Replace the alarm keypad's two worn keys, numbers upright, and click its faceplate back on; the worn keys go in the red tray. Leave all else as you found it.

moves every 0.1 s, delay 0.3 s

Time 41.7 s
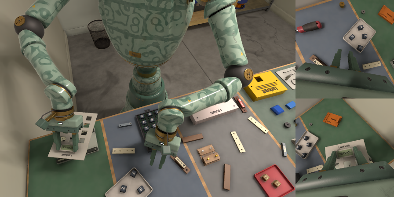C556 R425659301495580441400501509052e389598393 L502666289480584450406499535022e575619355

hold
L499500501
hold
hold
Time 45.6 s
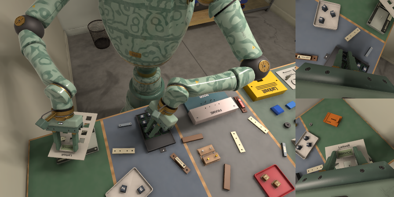C556 R425658301495580441400501509052e389598393 L500664321456583466440500580015e591614361

L515516534499513502500
L509517521499508502500
L505514511500504501500
L502509503
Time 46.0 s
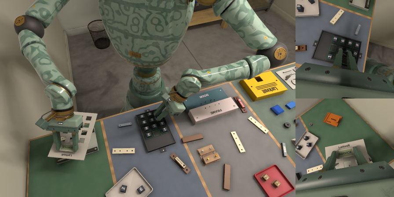C556 R425658301495580441400501509052e389598393 L508669341447581477462501592015e605607369

hold
L500501501
L500500501
hold
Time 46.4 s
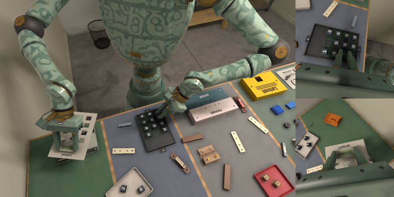C556 R425658301495580441400501509052e389598393 L510675344444581480467500594015e607606372

L500500500
L501503499
L501506499500499499500
L501507499
L501506500
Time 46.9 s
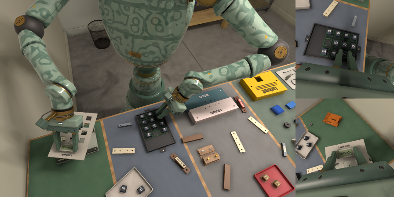C556 R425658301495580441400501509052e389598393 L510675345444581480467500594015e607606372

L500505500
L499506500
L498507500
L498509500
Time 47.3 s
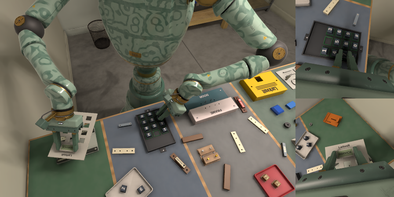C556 R425658301495580441400501509052e389598393 L510678344445581480466501594015e606608372

hold
L498509500
hold
hold
